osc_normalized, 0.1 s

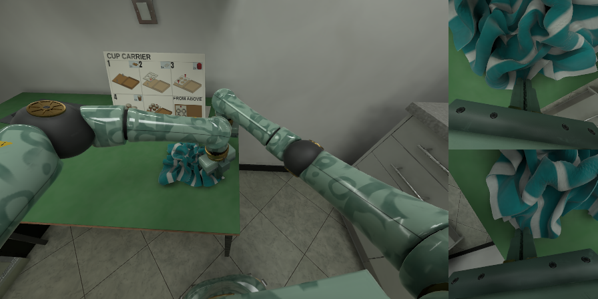R 616 -77 14, 1 0 -100, 32 95 0, 2. L 471 -35 14, 0 0 -100, 47 -88 0, 2. Base. Head -9 49. Camera 179 -11 483, 65 -10 -75, -15 -99 0

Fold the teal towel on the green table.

[0.000, 0.000, 0.000, 0.000, 0.000, 0.000, 0.96, 0.000, 0.000, 0.000, 0.000, 0.000, 0.000, 1.00, 0.000, 0.000, 0.000, 0.000, 0.000]
